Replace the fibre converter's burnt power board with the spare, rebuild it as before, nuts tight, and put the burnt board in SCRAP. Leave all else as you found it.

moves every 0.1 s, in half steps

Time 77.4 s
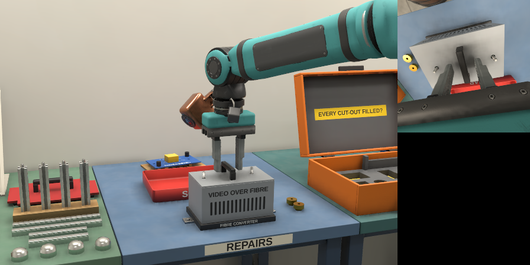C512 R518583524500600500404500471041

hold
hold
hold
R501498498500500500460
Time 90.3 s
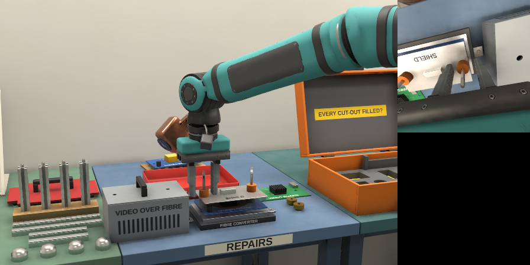C512 R504596520500600500404500471040

hold
R501498498500500500460
hold
hold
hold
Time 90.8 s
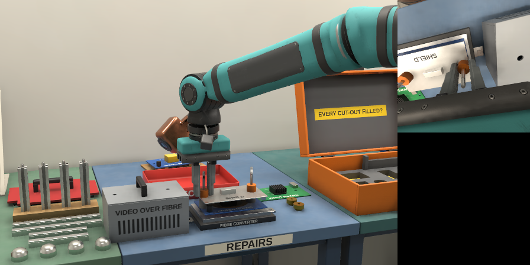C512 R504596520500600500404500471021

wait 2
R501484498
R501468498
R501446498
R501434498
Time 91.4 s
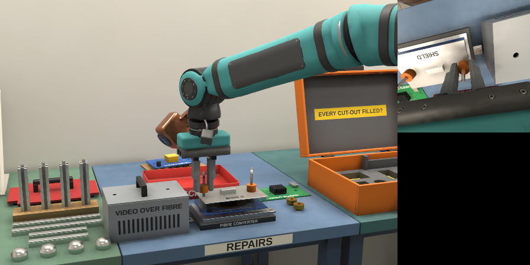C512 R504592520500600500404500471021

R501426498
R507424501
R533424507
R567432516
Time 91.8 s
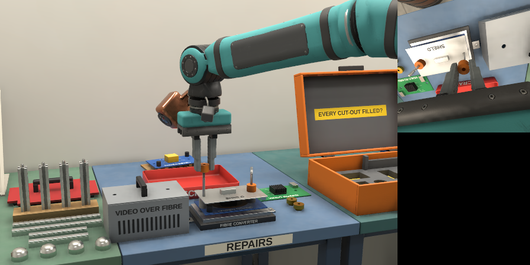C512 R505579520500600500404500471021

R602458525
R622486531
R632508534
R637518536
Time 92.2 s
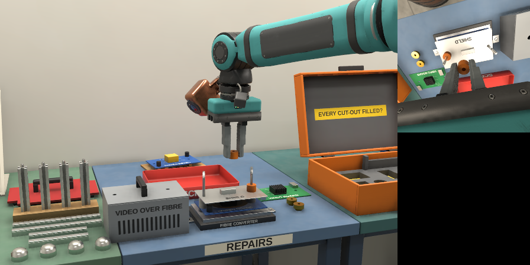C512 R524575525499600499404499471021

R638522534
R638524534
R638524534
R637524536
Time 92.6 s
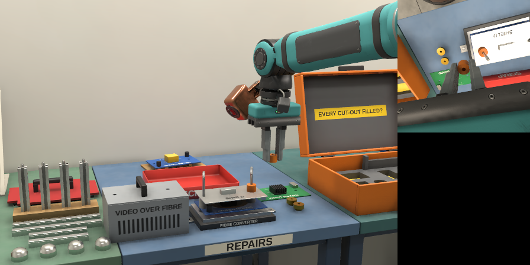C512 R547579531499600499404499471021

R635534534
R628546533
R606574526
R578598518
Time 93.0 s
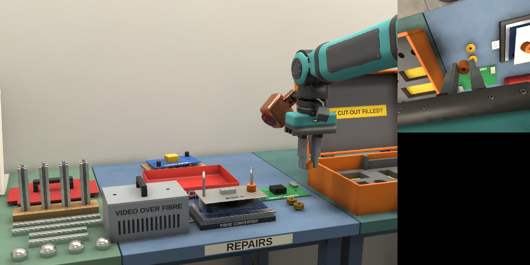C512 R569586537499600500404499471021

R545616509
R520616504
R506592499
R501562498
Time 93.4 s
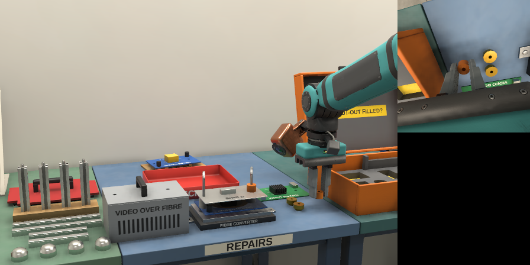C512 R574606538500600499404500471021

R500532497
R500512497502500501519
hold
hold
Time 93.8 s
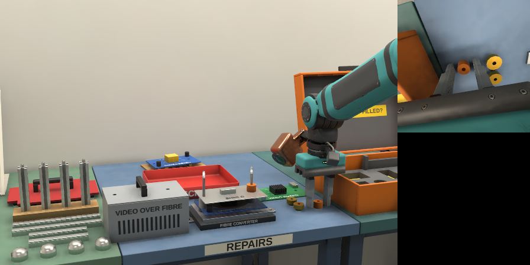C512 R574610538500600500404500471040

R500498500
hold
hold
hold
